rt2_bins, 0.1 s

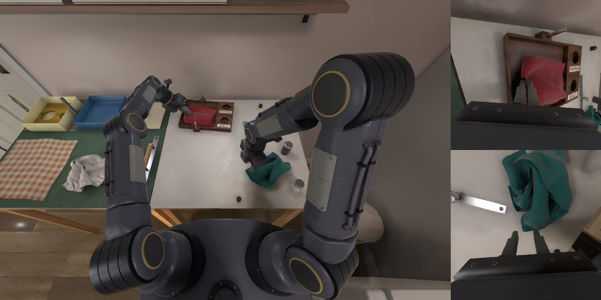R 395 -101 61, 0 0 -100, -90 -44 0, 32. L 722 193 29, 16 -53 -83, -20 -84 50, 3. Base. Head 0 57. Camera 44 1 716, 54 0 -84, 0 -100 0

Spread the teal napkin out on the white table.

0 128 128 128 128 128 128 181 128 128 128 128 128 128 243 128 128 128 128 128
